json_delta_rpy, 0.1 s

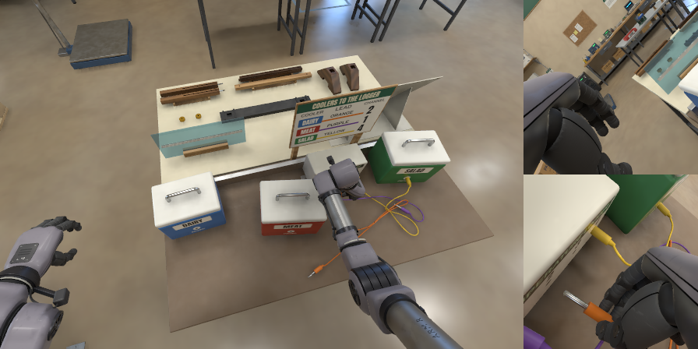R 525 -412 838, 3 21 -98, 0 -98 -21, 7, tips 15 36 124, 22 60 126, 5 57 125, -12 42 56, -28 40 51. L 490 394 1075, 38 8 -92, -92 17 -36, 40, tips 15 -19 124, 23 -75 126, 5 -74 125, -13 -75 122, -34 -75 110. Base. Head -15 60. Camera 225 -17 1659, 48 -13 -87, -26 -97 0

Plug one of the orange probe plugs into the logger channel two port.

{"right": {"position": {"x": 7.3, "y": -0.2, "z": 0.6}, "grip": 0.00}}
